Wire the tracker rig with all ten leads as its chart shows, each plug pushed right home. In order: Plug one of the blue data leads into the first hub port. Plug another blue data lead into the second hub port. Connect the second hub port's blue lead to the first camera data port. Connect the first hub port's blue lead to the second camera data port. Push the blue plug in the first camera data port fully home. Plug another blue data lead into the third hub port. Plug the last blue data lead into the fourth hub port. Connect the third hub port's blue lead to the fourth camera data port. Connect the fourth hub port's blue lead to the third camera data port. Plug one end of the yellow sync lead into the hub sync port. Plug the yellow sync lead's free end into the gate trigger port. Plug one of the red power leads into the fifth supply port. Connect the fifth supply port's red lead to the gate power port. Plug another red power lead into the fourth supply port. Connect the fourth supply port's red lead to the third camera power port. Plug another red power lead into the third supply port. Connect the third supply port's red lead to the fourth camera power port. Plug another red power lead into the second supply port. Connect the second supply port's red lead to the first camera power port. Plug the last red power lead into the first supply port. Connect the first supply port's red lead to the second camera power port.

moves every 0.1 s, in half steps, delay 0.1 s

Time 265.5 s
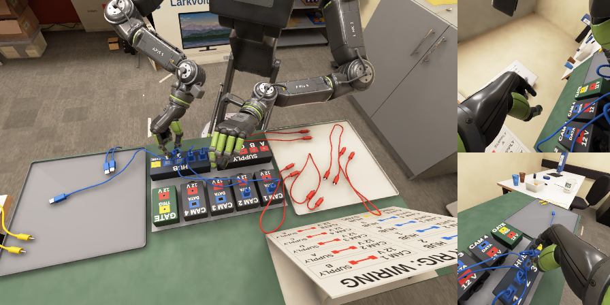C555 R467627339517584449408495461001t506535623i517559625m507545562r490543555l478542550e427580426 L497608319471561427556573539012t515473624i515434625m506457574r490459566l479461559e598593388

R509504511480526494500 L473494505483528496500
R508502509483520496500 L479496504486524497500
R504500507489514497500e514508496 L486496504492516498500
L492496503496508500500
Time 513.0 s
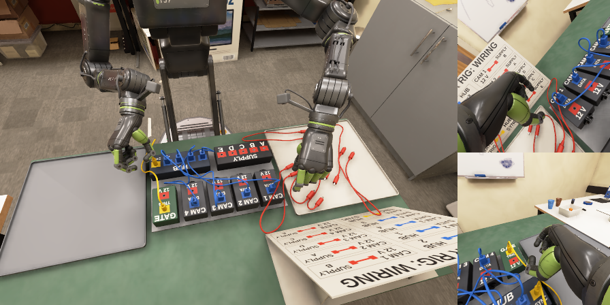C555 R449620322539577450442478422012t517528606i517566608m506544574r490540566l479539560e391619414 L553620318497599485516515597037t516489622i515418622m506457574r490460565l478461559e584568422

L573514542505468485500t500504499i500495500m500500501r500500501l500501500
L574512539505468485500t498507497e517492527
L570512537505468485500r500500502l500500502
L568510533505468485500
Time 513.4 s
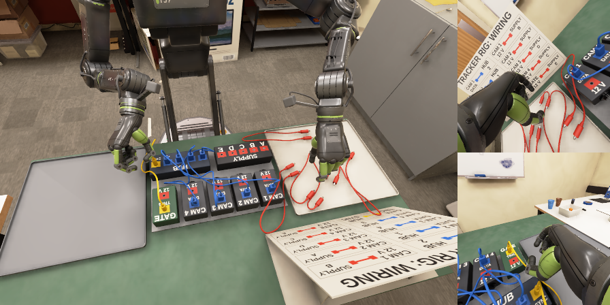C555 R449620322539577449442478422012t517528606i517566608m506544574r490540566l479539560e391618414 L570624327512599490494511599040t515491621i515415621m506457574r490460566l478461559e588567429

L564510531508468486500
L565510528509468488500
L563512527507468489500
L562512528507468489500
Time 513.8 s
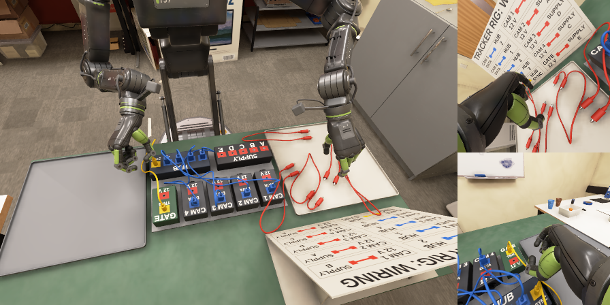C555 R449620322539577449442478422012t517528606i517566608m506544574r490540566l479539560e391618414 L583627333521598498474508596043t513493620i515413621m506457575r490460566l479461560e589568431

L561510526510468489500t502501500
L563510527510466489500
L562508528510466489500e495498489
L560510536511468491500e497496492
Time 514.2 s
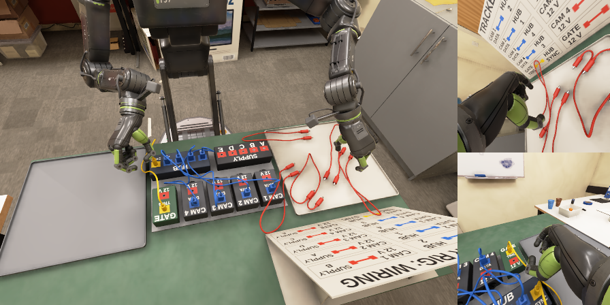C555 R449620322539577450442478422012t517528606i517566608m506544574r490540566l479539560e391619414 L600630340528595512448504585044t515494620i515413621m506457575r490460566l479461560e588569430

L558510544510468494500
L555510555510468494500
L550508558510470494500
L538506547509476495500
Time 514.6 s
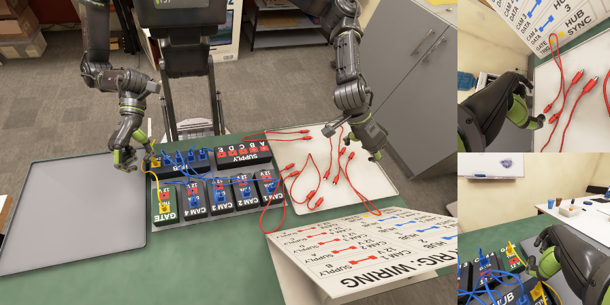C555 R449620322539577449442478422012t517528606i517566608m506544574r490540566l479539560e391619414 L611633349528593525431501573044t515494620i515413621m506457575r490460566l479461560e588569430

L526504531507484496500
L511500514
hold
hold
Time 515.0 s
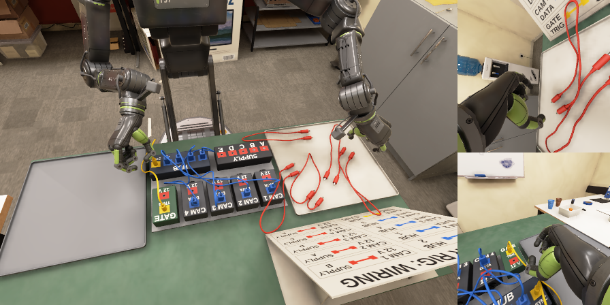C555 R449620322539577450442478422012t517528606i517566608m506544574r490540566l479539560e391619414 L618634357527591533423500563044t515494620i515413621m506457575r490460566l479461560e588569431

hold
L497500499504500495500
L497506495509500492500
L497514488516500488500
L498520482522500482500
